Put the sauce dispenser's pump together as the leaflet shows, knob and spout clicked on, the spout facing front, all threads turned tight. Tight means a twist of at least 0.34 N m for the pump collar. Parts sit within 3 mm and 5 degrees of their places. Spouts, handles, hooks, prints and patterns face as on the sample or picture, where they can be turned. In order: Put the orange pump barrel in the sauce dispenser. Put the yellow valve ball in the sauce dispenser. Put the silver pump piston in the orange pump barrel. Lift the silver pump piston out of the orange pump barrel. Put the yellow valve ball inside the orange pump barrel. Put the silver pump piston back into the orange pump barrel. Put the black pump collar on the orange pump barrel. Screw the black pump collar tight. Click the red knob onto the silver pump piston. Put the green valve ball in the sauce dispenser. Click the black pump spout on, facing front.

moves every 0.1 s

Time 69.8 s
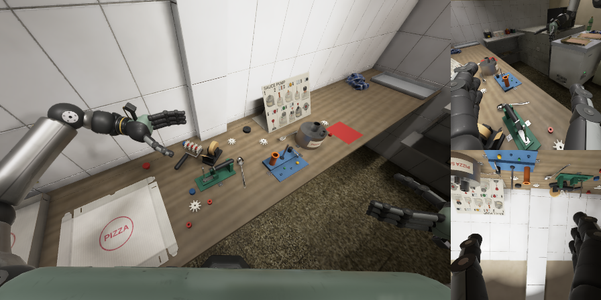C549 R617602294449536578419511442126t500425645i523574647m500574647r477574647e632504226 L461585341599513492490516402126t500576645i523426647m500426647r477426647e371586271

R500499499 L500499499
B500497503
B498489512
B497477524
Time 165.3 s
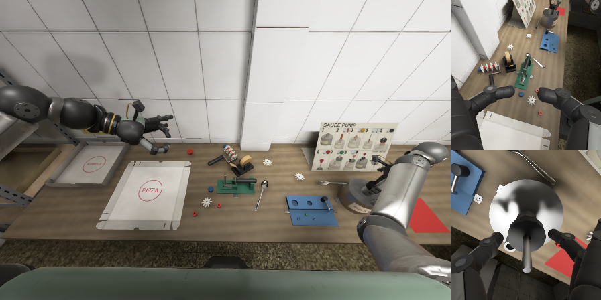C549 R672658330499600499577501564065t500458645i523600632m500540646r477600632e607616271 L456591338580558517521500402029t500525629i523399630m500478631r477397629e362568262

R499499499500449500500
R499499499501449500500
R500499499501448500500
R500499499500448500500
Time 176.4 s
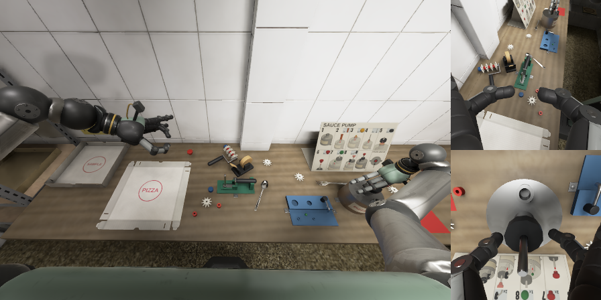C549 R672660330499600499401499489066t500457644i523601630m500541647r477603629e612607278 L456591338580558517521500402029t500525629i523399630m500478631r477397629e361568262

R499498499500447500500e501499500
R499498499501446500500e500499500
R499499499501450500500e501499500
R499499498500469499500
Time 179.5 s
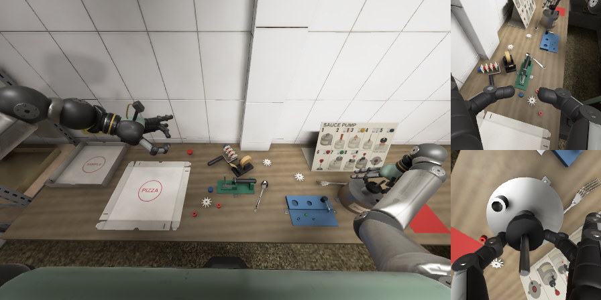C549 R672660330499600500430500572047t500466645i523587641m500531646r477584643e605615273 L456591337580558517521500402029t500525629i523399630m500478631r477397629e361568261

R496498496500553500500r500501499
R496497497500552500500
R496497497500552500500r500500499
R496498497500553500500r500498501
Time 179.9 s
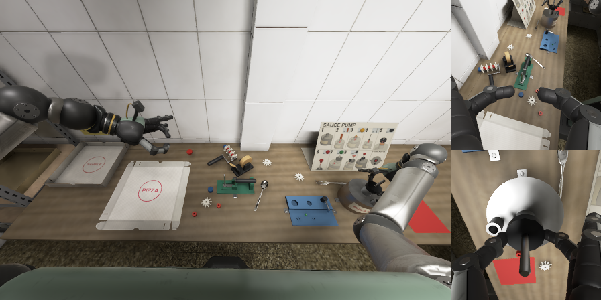C549 R672660330500600500511501599047t500467644i523587641m500531646r477584642e605617271 L455591337580558517521500402029t500525629i523399630m500478631r477397629e361568262

R496498498500553500500r500496502
R496497499500553501500
R496497499500553501500
R496497500500553500500
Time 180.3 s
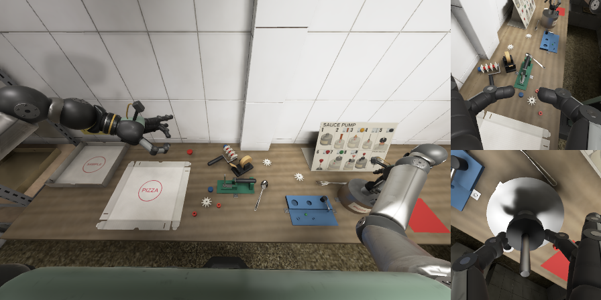C549 R672660330499600499579501562047t500467644i523587641m500531646r477580644e607616271 L456591337580558517521500402029t500525629i523399630m500478631r477397629e361568262

R496497500500553500500r500498501
R497497500500553500500
R497497501500552500500
R498497501500552500500
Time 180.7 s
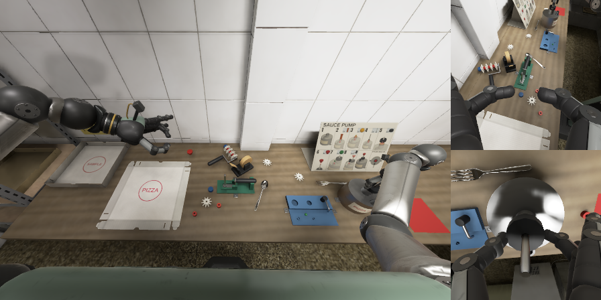C549 R672660330499600499599501488047t500467644i523587641m500531646r477579645e609614271 L456591338580558517521500402029t500525629i523399630m500478631r477397629e361568262

R498497501500553500500
R499497501500553500500
R499497501501552500500
R499497500501553499500
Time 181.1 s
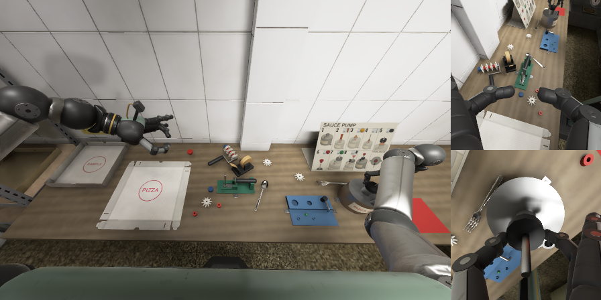C549 R671660330499600499561500421047t500467644i523587641m500531646r477579645e611611274 L456591338580558517521500402029t500525629i523399630m500478631r477397629e362568262

R500498500500552500500
R500498500500553500500
R500497499500552500500e502492508
R501497499500552500500e500498502
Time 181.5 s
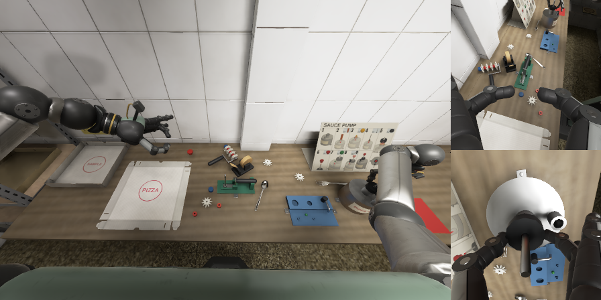C549 R671660330499600499497499400047t500467644i523587641m500531646r477579645e613607277 L456591338580558517521500402029t500525629i523399630m500478631r477397629e362568262

R501498498500552500500e500499502
R501498498500553499500e500498503
R501498497500552499500e500498503
R500498497501548500500e500496503
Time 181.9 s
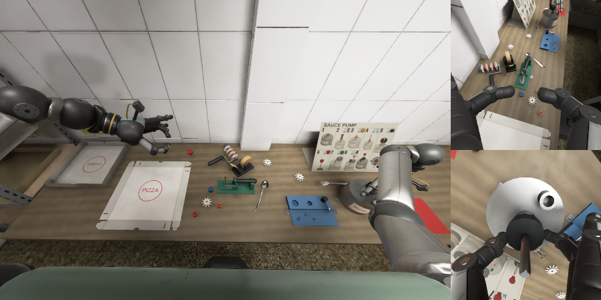C549 R671660330499600499427499432047t500466644i523587641m500531646r477579645e613607277 L456591337580558517521500402029t500525629i523399630m500478631r477397629e361568262

R500498496500531500500
R500497496500511500500
hold
hold
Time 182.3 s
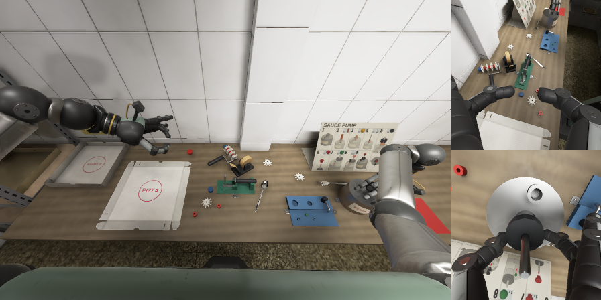C549 R671661330499600500407499463047t500466644i523587641m500531646r477579645e613606277 L456591337580558516521500402029t500525629i523399630m500478631r477397629e361568261

R499498498
hold
hold
R499498497
Rt500525493m500463486
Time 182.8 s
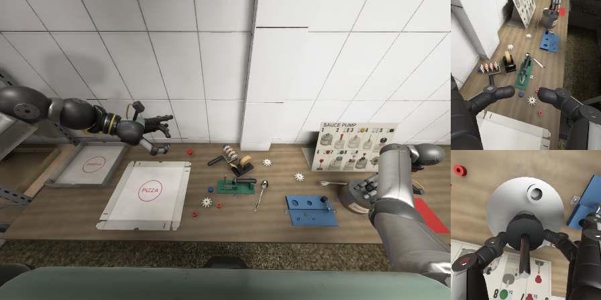C549 R671661331499600500407499463047t500466644i523587641m500531646r477579645e613606278 L456591337580558517521500402029t500525629i523399630m500478631r477397629e361568261

R499498496500499500500t500512498m500482496
R500497495500497500500t500499500i500501500m500500501
R500498495500495499500m500501500
R500498496500493499500
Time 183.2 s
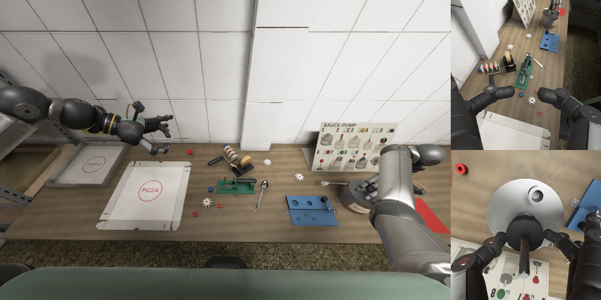C549 R672660330500600500409499458052t500464645i523587641m500533647r477579645e613606277 L456591337580558517521500402029t500525629i523399630m500478631r477397629e361568262

R499498497500484500500t500500499m500500499
R499499498500473500500t500499500i500499501m500502500
R499499499500461500500t500496500i500502499m500506500r500504498
R499499499500451500500t500493500i500508494m500507500r500513492
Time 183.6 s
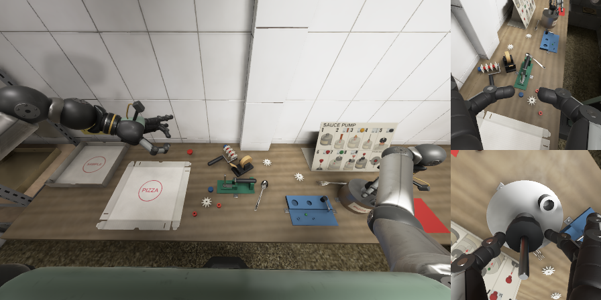C549 R672660330499600499438499422057t500461645i523589640m500536647r477581644e612609275 L456591337580558517521500402029t500525629i523399630m500478631r477397629e361568262

R499499500500447500500t500493500i500507495r500517489
R499499499500446500500t500497500i500511492m500503500r500515490
R500498499500446500500r500512492
R500499499500447500500t500501500i500508493m500501500
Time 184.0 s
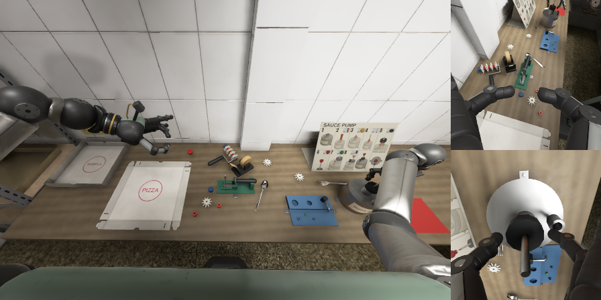C549 R672660330499600499505499400065t500457645i523598633m500540647r477598633e610613272 L456591338580558517521500402029t500525629i523399630m500478631r477397629e362568262

R499499499501447500500r500504496
R499499499501447500500r500502498
R500499499500446500500
R500499499500446500500
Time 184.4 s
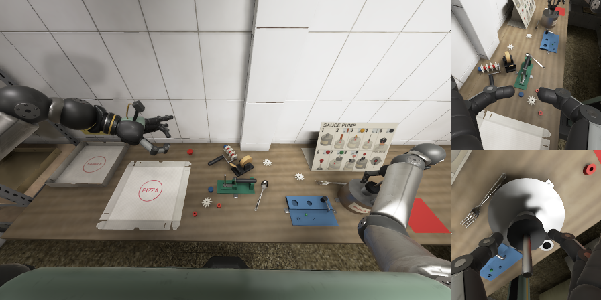C549 R672660330499600499583500444065t500457645i523602629m500540646r477602629e608615271 L456591338580558517521500402029t500525629i523399630m500478631r477397629e362568262

R500499499500446500500
R499500499500447500500
R499499499501447500500
R499499499501447500500
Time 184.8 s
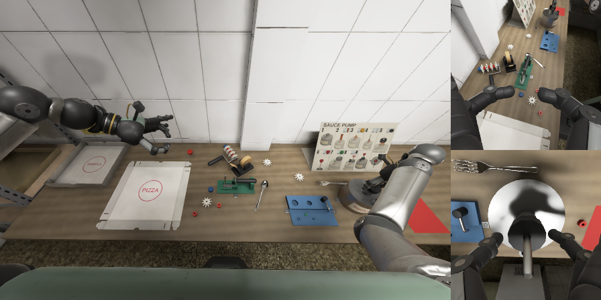C549 R672660330499600499598501522065t500457645i523602629m500540646r477602629e606617271 L456591338580558517521500402029t500525629i523399630m500478631r477397629e361568262

R500499499500447500500
R500499499500447500500
R499499498500447500500
R499500499500447500500
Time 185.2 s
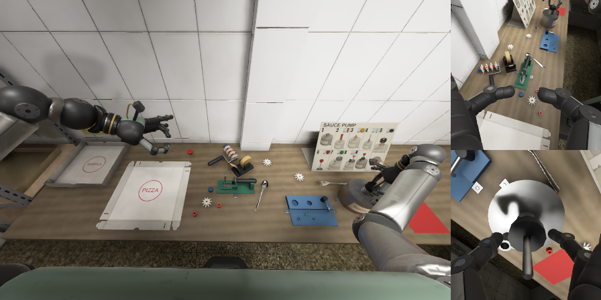C549 R671660330500600499552501586065t500457645i523602629m500540646r477602629e605616272 L456591338580558517521500402029t500525629i523399630m500478631r477397629e361568262

R499499499500446500500
R500499499500446500500
R499499499500446500500
R499499499500446500500e508488508
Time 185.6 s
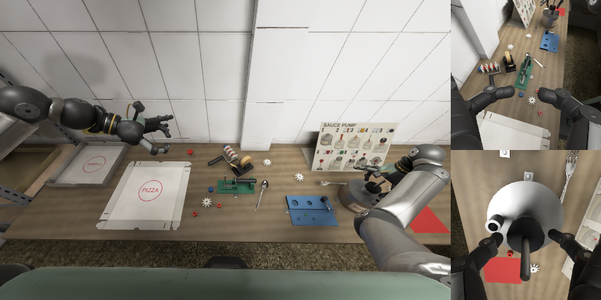C549 R672660330500600499482500598065t500457645i523602629m500540646r477602629e606614275 L456591338580558517521500402029t500525629i523399630m500478631r477397629e362568262

R499499499500447500500
R500499499500447501500
R500499498500447500500
R499499499500447500500
